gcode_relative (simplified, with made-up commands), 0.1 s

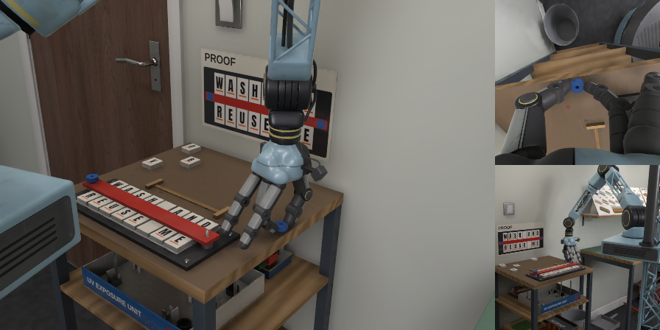R 622 -225 26, 0 -1 -100, -87 49 0, 21, tips 0 -24 175, 30 119 162, 0 20 178, -30 117 163. Base. Camera -215 -483 524, 85 34 -40, 38 -92 2

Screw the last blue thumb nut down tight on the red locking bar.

G91 G1 X-4.0 Y3.0 Z8.4 A0.0 B0.0 C2.0 S5.9
M100 (index) 0.0 -2.9 1.8
M100 (ring) 0.0 -3.0 2.3
